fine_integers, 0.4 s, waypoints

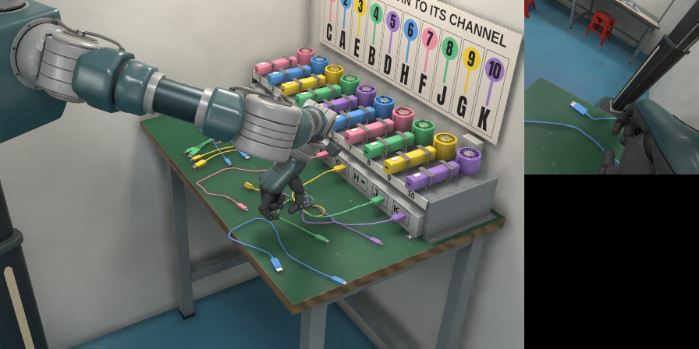R 384 -374 58, -3 -17 -99, -92 39 -4, 11, tips 18 28 106, 18 66 108, 6 43 75, -10 40 67, -21 39 59. Base. Camera -484 -1045 892, 64 54 -55, 65 -76 0
38360,-37406,5782,16594,-25215,1838,1087,1768,2847,10622,1796,6553,10770,600,4315,7459,-965,4042,6669,-2146,3882,5940,0,0,0

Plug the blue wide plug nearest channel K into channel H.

30808,-41044,2311,15169,-25537,1985,1102,1762,2832,10623,1792,6558,10765,596,4308,7460,-967,4046,6652,-2127,3882,5949,1,1,-4
